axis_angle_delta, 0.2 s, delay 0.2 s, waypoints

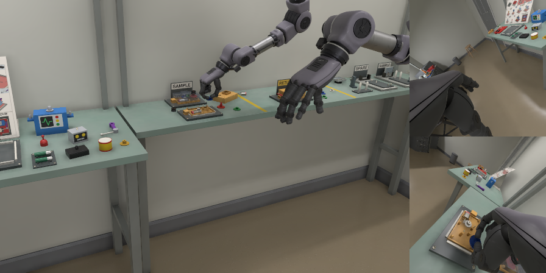R 305 -352 57, 3 1 -100, 99 -11 3, 0, tips 15 35 108, 22 56 110, 5 44 65, -12 42 58, -27 39 53. L 435 380 272, 0 0 -100, -100 0 0, 96, tips 15 12 123, 26 -105 124, 5 -106 125, -16 -106 122, -40 -102 103. Base. Camera 1027 1029 587, -41 -81 -41, -90 44 3

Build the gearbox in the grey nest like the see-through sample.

right position: 5.3 0.1 0.3; rotation: -0.02 -0.03 1.00 16.9; thumb: 0.1 0.4 -0.1; index: 0.0 -0.3 -0.2; middle: 0.0 0.0 0.0; ring: 0.0 0.0 0.0; little: 0.0 -0.1 0.1
left position: 0.0 0.0 0.0
base: 0.0 0.0 0.0
